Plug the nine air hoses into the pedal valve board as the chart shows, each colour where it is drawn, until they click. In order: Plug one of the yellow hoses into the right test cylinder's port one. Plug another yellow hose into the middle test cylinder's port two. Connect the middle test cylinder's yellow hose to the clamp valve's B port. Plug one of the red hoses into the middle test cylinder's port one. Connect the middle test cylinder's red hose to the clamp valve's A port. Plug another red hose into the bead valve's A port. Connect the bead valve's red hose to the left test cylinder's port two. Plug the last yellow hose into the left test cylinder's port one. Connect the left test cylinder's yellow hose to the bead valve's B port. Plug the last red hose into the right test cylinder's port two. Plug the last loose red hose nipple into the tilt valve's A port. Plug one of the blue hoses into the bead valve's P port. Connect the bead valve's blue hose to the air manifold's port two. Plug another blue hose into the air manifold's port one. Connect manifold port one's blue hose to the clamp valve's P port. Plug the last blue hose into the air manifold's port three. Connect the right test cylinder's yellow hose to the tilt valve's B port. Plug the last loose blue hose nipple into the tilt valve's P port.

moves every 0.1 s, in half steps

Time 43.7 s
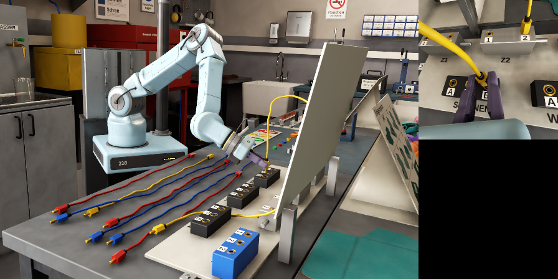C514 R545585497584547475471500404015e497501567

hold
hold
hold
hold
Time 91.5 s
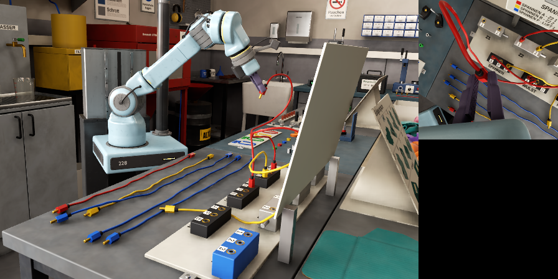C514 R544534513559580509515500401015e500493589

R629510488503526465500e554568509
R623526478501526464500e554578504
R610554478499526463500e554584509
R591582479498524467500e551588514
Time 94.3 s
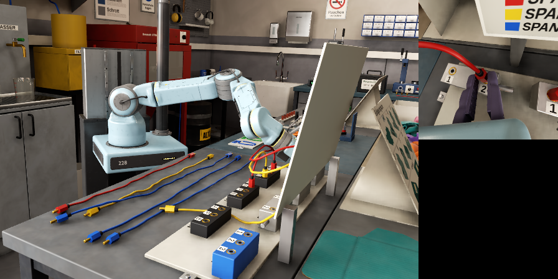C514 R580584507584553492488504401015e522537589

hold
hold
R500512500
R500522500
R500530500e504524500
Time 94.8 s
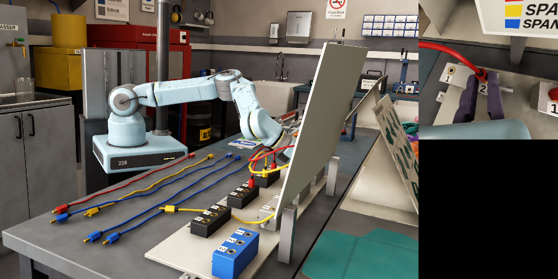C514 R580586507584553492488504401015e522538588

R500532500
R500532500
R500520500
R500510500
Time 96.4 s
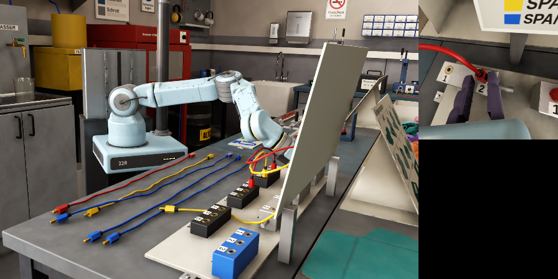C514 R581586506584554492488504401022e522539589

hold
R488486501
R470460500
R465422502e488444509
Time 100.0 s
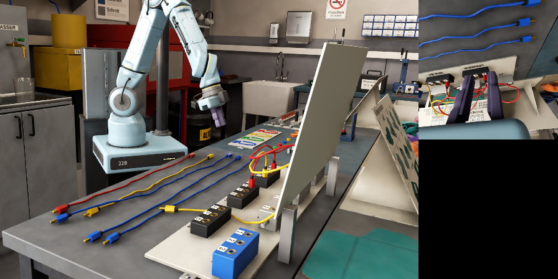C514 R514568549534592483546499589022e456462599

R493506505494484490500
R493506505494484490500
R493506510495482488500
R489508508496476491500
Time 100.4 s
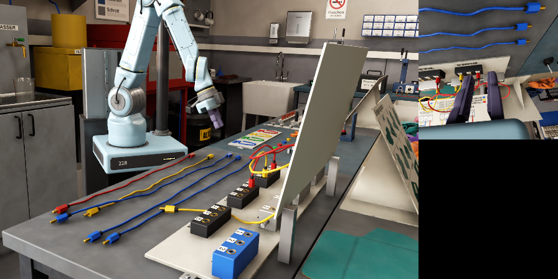C514 R513569551544588484534500594022e450461593

R486510508497472494500
R487512511499470493500
R487512511499470493500e488502471
R487512511498470495500e487504470
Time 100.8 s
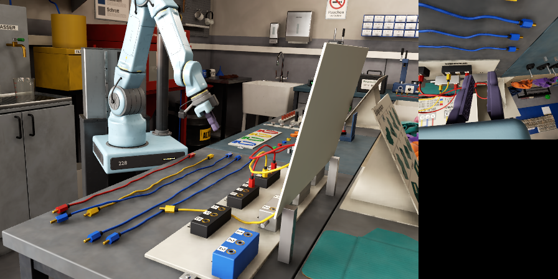C514 R510572553551586493514500599022e447461587

R482518516498454495500
R473530524499432497500
R467540528500416500500
R468542526500414500500
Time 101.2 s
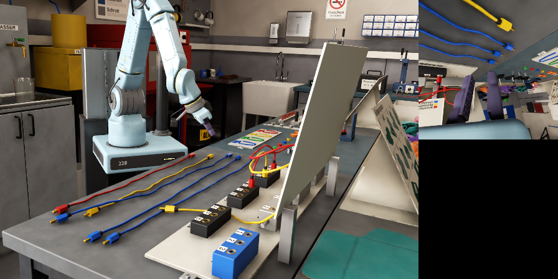C514 R505577558550585516468500595022e447464577

R471546525500412500500
R479550523499412502500
R488550518499430502500
R497550514502454501500
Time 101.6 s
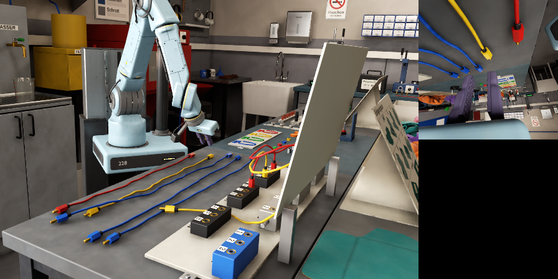C514 R500588562531585542419500559022e454472564

R501538510502474501500
R503518504
hold
hold
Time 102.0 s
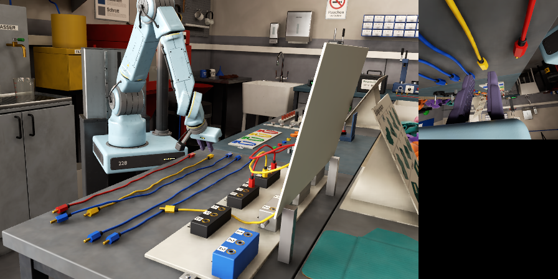C514 R500593564526585546413500549022e458476559

R500500500
hold
hold
R500502500
hold
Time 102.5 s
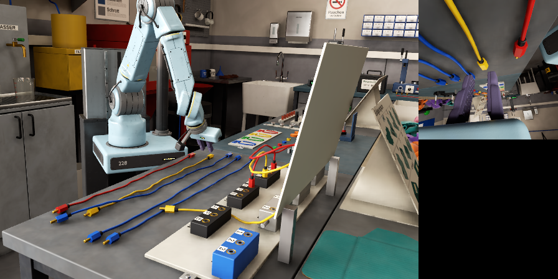C514 R500593564526585546413500550022e458476559

hold
R501504503
R509524516e505516478
R516542529e508532456
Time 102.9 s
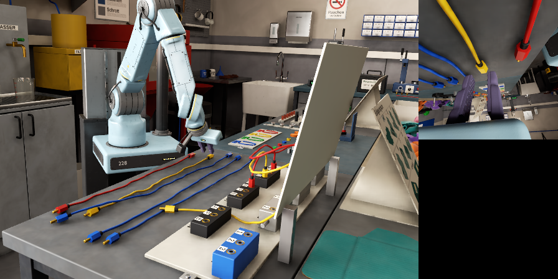C514 R502596566526585546413499550022e458477557

R513540523e506532455
R506524510
R503512504
R504504500e493506487
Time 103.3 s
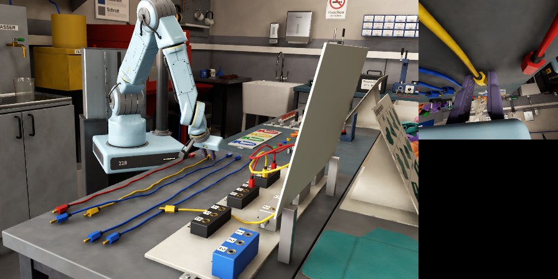C514 R503601568526585546413500550022e459482551

Re492504489
R501500498501500498479
hold
hold
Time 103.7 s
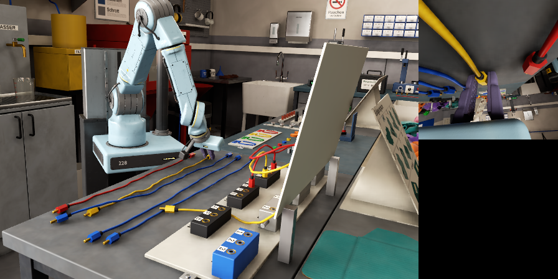C514 R503601568527584547413500550016e458483549

hold
hold
hold
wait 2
R496484525496498503500
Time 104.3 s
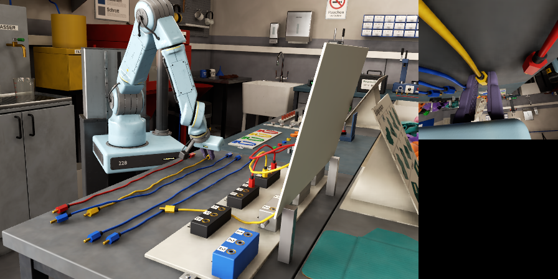C514 R503601568527584547413500550015e458483549

R493464551493492505500
R491442563482478508500
R491426554473466513500e489428633
R498408533466462513500e470432639
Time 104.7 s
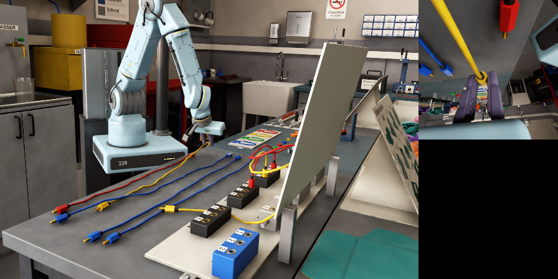C514 R502589580515591538407500536015e457470570

R510402503465462510500e464448617
R533408472464460508500
R553424453462460507500
R566436440461460504500
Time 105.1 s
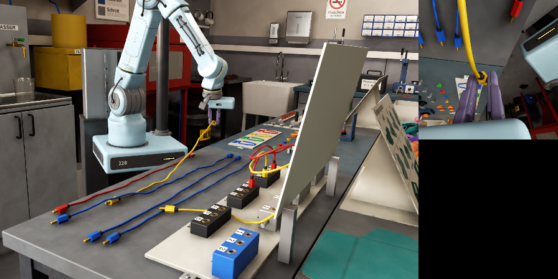C514 R508570576502599515400500507015e452463588

R571444436462460500500
R573450433463460496500
R575454434463460493500
R577456433462460491500
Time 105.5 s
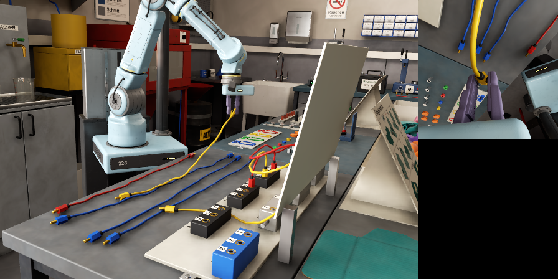C514 R523559562503599488403500477015e457464589

R576458434463462489500
R578460435465462485500
R584462437467460482500
R588468438468458480500
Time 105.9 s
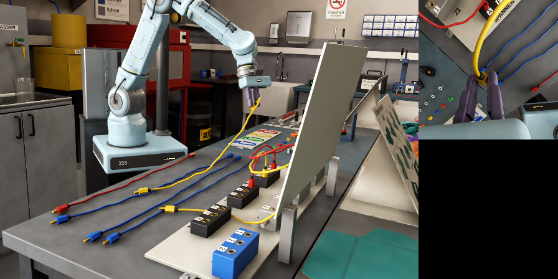C514 R541550548519592466413500450015e461466587

R590472439468458478500
R591478445470460475500
R595484447472460471500
R600490450473460470500
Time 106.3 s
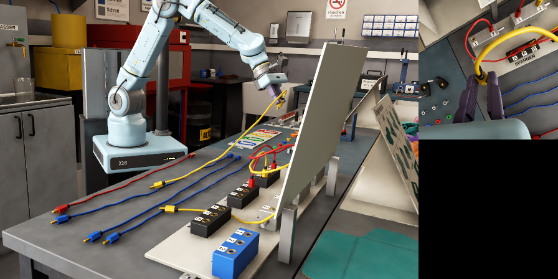C514 R560546536546578457432500427015e468470582

R599496451476460469500
R595512456479460468500
R589530457483462468500
R579560468489472478500e585564498
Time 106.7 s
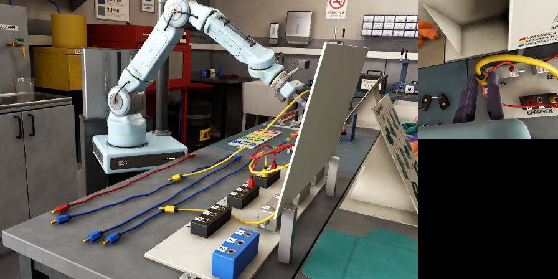C514 R581548526573558464455500411015e479479577

R564590473493486487500e591574504
R540612481e588576514
R519622490499498497500e580572521
R504602497e558560518
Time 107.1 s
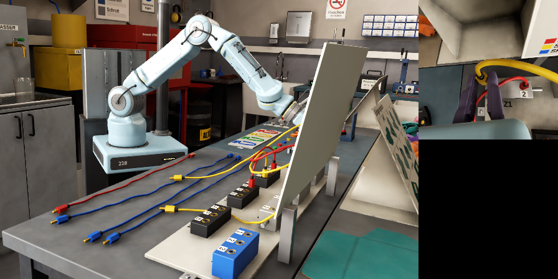C514 R590570523578553468462500408015e498494579

R499576497e540544510
R496544498e520526504
Re506508501
hold
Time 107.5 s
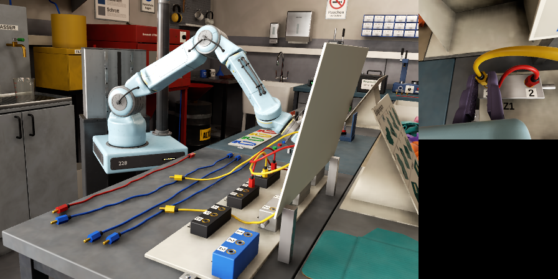C514 R590580523578553468462500408015e503501580

hold
hold
R500500500
hold
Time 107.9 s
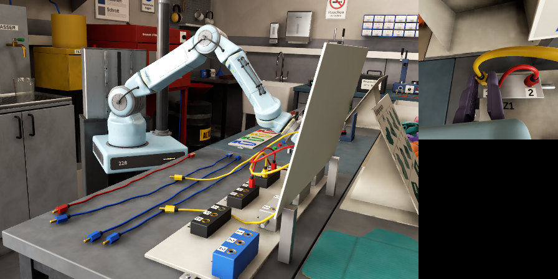C514 R590580522578553467461500408015e503501580

hold
hold
hold
hold
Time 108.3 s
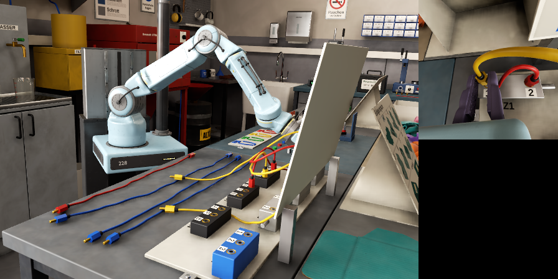C514 R590580522578553467461500408015e503501580

hold
hold
hold
R500506500
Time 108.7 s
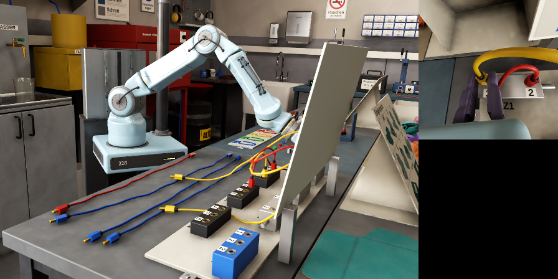C514 R590580522578553467461500408015e503501580

R500512500
R500514500
R500512500
R500512500
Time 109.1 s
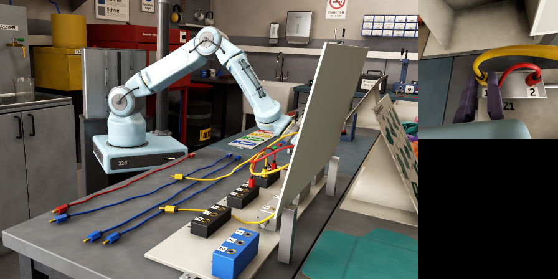C514 R590583522578553467461500408015e504502581

R500514500
hold
hold
hold
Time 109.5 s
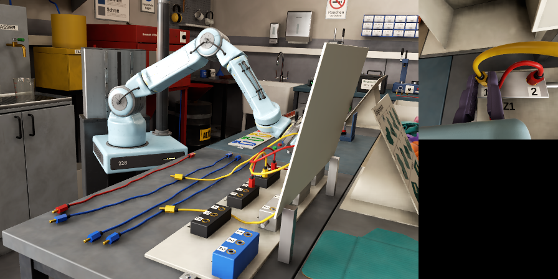C514 R590584523579553468462500408015e505503581

R500512500
R500522500
R503532499501500503500
R501532498
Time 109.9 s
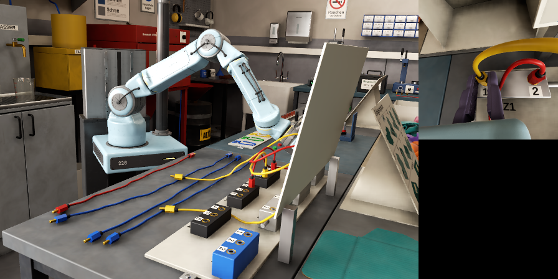C514 R590586523579552468462500408015e506504581

R501532498
R501524498
R500512500
R500502500
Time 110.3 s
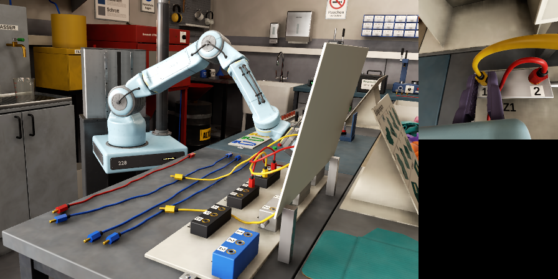C514 R590587523579552468462501408015e506505581

R500498500
hold
hold
R500498500500500500510
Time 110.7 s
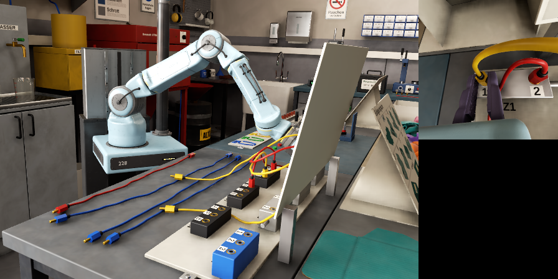C514 R590587523578553468462500408015e506505581

R500498500500500500506
hold
hold
hold
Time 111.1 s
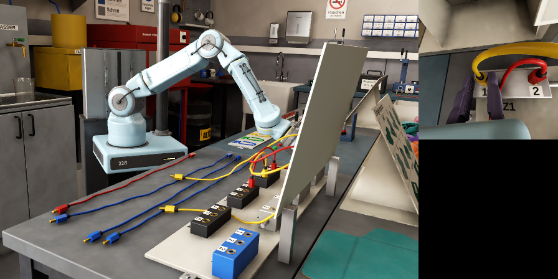C514 R590586522578553467461500408022e506504581

hold
hold
hold
R502504501
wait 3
R483474507
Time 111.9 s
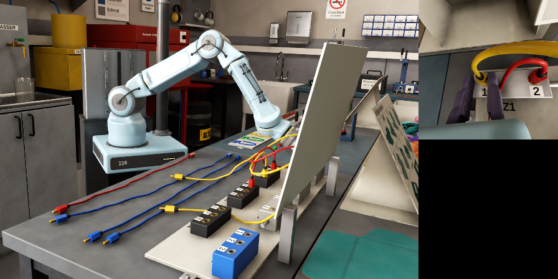C514 R590587522578553467461500408022e506505581

R467442511
R469398511
R481374506
R481364510
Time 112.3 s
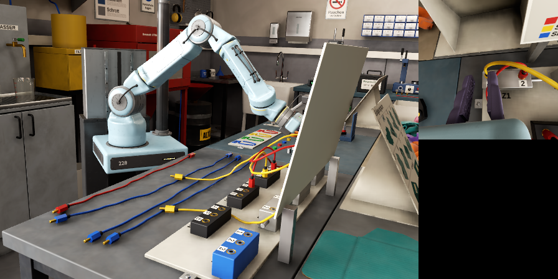C514 R585571525578553468462500408022e495490582

R468368517
R435398535
R407436550501504503500
R402470556505516512500
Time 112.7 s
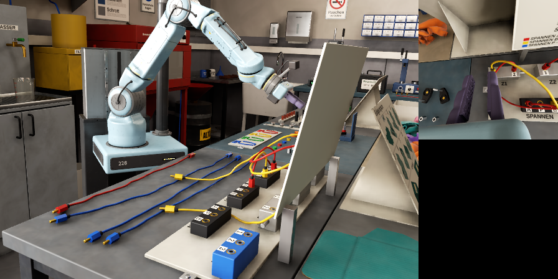C514 R571545532578554467461500408022e476473588

R413496546513530523500
R439506528517538527500
R462504516521540529500e479490493
R474506511523542529500e496500491
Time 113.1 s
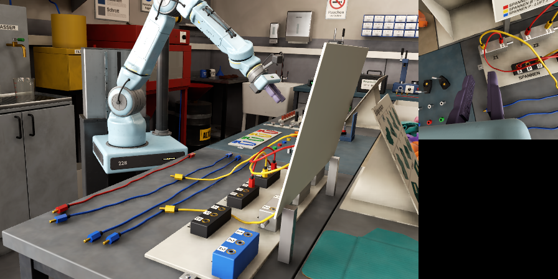C514 R557544538557570456439500421022e466467593

R475508513528544529500
R469506511532550529500
R465508510539556528500
R464510512546560525500
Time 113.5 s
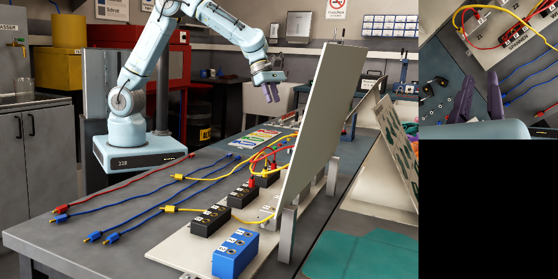C514 R551546541525588460415501448022e469469591

R461512509554564522500
R461512504557566517500
R463512501556566510500
R465514497557566504500
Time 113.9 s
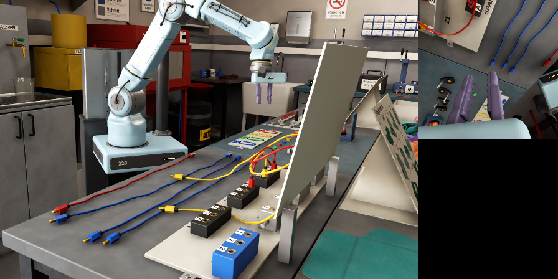C514 R543548543501600493400501495022e473473583

R467516494556566496500
R469516490556566489500e480504457
R470516488551568482500e470496468
R472516485538572480500
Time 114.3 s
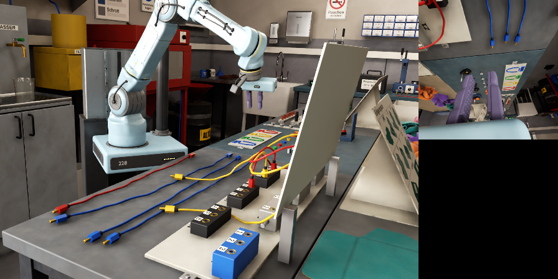C514 R536551541515594530410500544022e469474574

R470518479526578482500
R469522477513584489500
R468522476505586496500
R469522474500586500500e481476544
